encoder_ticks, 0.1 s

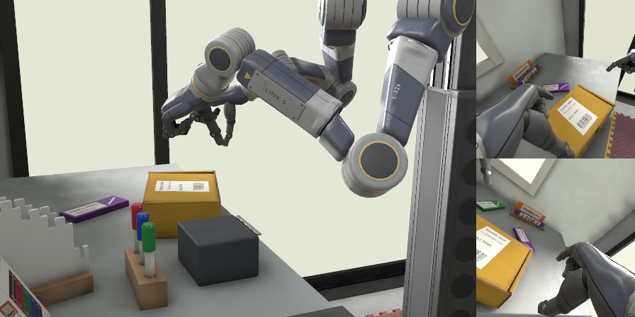R joints -75 -40 49 132 -14 -65 54, 408 -221 156, 34 -5 -94, 93 -15 34, 58, tips 15 -3 124, 15 97 125, 6 44 74, -10 40 66, -21 39 60. L joints 29 37 -49 100 53 -81 13, 472 16 203, -21 -39 -89, -86 52 -3, 69, tips 15 11 124, 15 -104 124, 6 -44 74, -10 -40 66, -21 -39 59. Torso joints 586. Base. Camera 614 1130 444, -20 -95 -25, -98 20 0
1198,1597,2609,3553,1884,1311,2666,58,15,-3,124,15,97,125,6,44,74,-10,40,66,-21,39,60,2382,2464,1492,3188,2649,1131,2200,69,15,11,124,15,-104,124,6,-44,74,-10,-40,66,-21,-39,59,586,0,0,2048

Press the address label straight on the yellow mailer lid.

done
